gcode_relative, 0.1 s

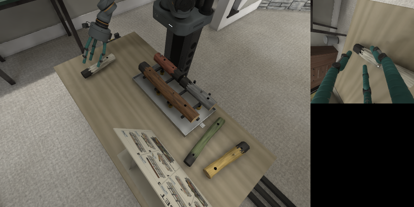R 630 -24 74, 60 9 -79, -27 -91 -31, 70. Base. Camera 774 691 714, -34 -37 -86, -78 63 4

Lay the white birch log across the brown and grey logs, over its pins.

G91 G1 X5.3 Y0.8 Z-9.9 A0.0 B0.0 C-0.2 S70.3
